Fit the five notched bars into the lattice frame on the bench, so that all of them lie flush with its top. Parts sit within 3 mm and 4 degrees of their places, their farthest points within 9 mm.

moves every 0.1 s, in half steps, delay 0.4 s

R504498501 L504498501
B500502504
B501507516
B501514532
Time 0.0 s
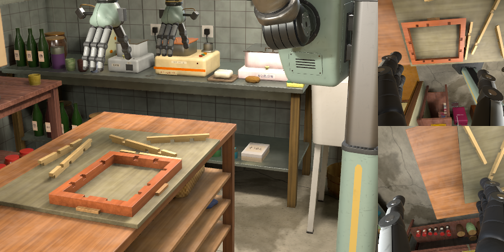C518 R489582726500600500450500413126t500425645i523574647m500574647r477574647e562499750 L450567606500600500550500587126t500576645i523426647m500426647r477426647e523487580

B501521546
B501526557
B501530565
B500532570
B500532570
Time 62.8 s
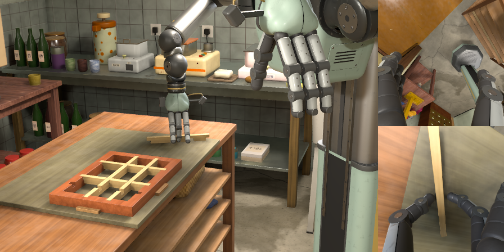C518 R490647681501600493509493401017t500482645i523600632m500517646r477603629e527538738 L534550446500600500462500593126t500576645i523426647m500426647r477426647e599469487

R501486501t500511495i500501499m500482492r500497503
R501472499t500522488i500498501m500466479r500494505
R498452493t500528484i500495504m500460472r500494505
R494440480500502500500t500526485i500495504m500462474r500494505
R482452452500504500500t500527485i500496503m500461474r500494505
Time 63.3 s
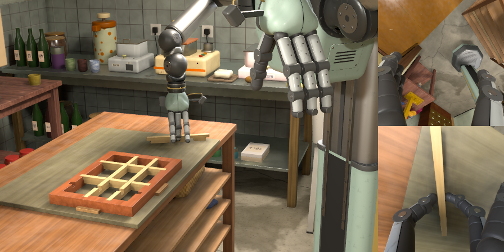C518 R490647682501600493509493401010t500485645i523600632m500514647r477603629e527538738 L534550446500600500462500593126t500576645i523426647m500426647r477426647e599469487

R468472424501508499500t500526485i500497502m500461473r500493505
R459488407501510499500r500493505
R457496403500510500500
R462498404500510500500i500501500r500495503e389494434
R463496406500512500500e395490427
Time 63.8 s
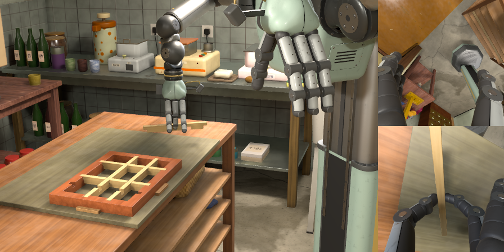C518 R486635672501600493506493400006t500488643i523590639m500511645r477593637e520537736 L535550446500600500462501593126t500576645i523426647m500426647r477426647e599469487

R463496406499514501500e405492417
R463498406499514501500i500499501r500497501
R459498405497514500500i500497502r500497501
R459498405499516499500r500496502
R460498406500516500500i500499500r500495502
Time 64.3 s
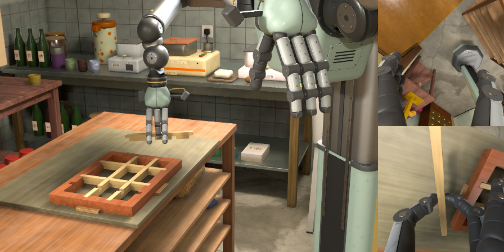C518 R475634648500600494496494400006t500488643i523588640m500511645r477586642e495536721 L534550446500600500462501593126t500576645i523426647m500426647r477426647e599469487

R462498407499514501500
R460496406499514501500i500499500r500497501e454496403
R460496409500514500500i500496502
R459496407499512501500
R460498406499512501500i500496502
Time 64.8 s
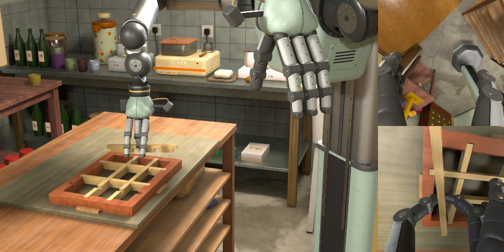C518 R464634622500600493482493402006t500488643i523586642m500511645r477580644e475536697 L534550446500600500462501593126t500576645i523426647m500426647r477426647e599469487

R460498406499512501500
R460500409500510500500i500497501
R465506419500508500500
R471514433499506501500i500497501
R482520461
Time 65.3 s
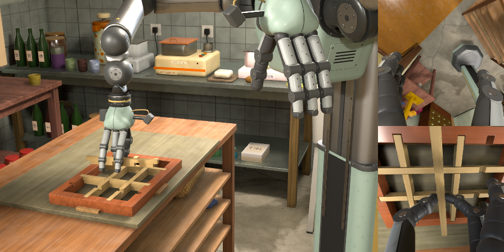C518 R451634593499600493469493405006t500488643i523581644m500511645r477578645e465536666 L534550446500600500462500593126t500576645i523426647m500426647r477426647e599469487

R493522482499502501500e502506469
Re501502487
R500502503
hold
R501498501
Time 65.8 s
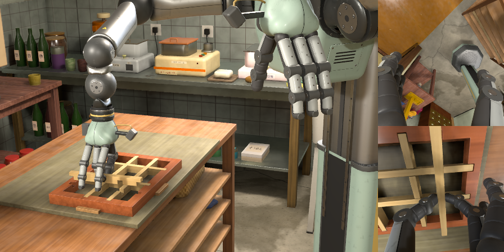C518 R445638578498600494464493407006t500488643i523578645m500511645r477578645e465539648 L534550446500600500462500593126t500576645i523426647m500426647r477426647e600469487

hold
hold
hold
hold
R502498507
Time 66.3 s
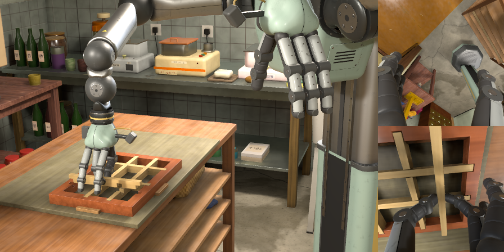C518 R444638578498600493464493407006t500488643i523578645m500511645r477578645e465540648 L534550446500600500462500593126t500576645i523426647m500426647r477426647e600469487

hold
hold
hold
R500500503500500503500
R500502503501500504500
R501504501501500504500
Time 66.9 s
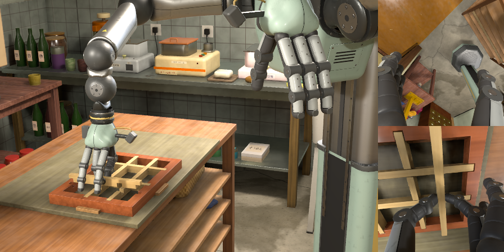C518 R444638578498600493464493407006t500488643i523578645m500511645r477578645e465539649 L534550446500600500462500593126t500576645i523426647m500426647r477426647e600469487

R501504501501500504500
R501506501
R501508501
R500510503
R501512504
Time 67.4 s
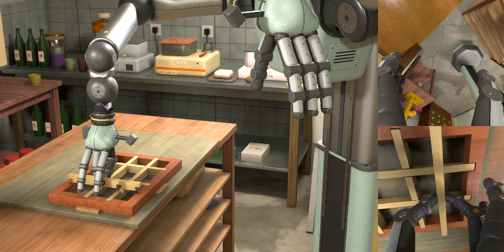C518 R444639578495600494464493407006t500488643i523578645m500511645r477578645e465540648 L534550446500600500462500593126t500576645i523426647m500426647r477426647e600469487

R501514504494500503500
R503512503490500504500
R504510504487500504500
R504510504487500504500
R501508504489500503500
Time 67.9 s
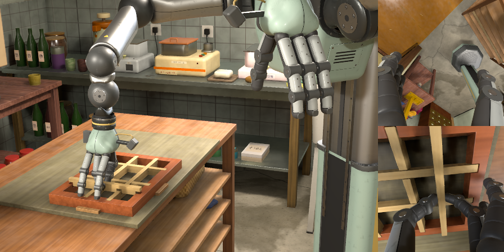C518 R444643578494600493464491407006t500488643i523578645m500511645r477578645e465542649 L534550446500600500462500593126t500576645i523426647m500426647r477426647e600469487

R499506504493500502500
hold
R503500503
R503500503
Rt500526485m500460472
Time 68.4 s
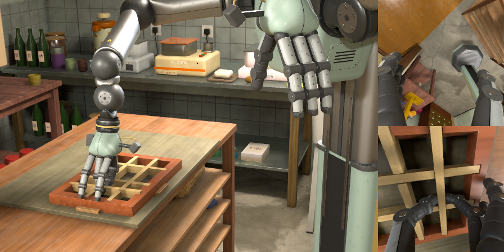C518 R444645578491598484465481408006t500488643i523578645m500511645r477578645e465545656 L534550446500600500462500593126t500576645i523426647m500426647r477426647e600469487

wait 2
Rt500514494m500477489
R501498504t500499500m500499500
Rm500501500
R501498501t500499500
Rm500499499
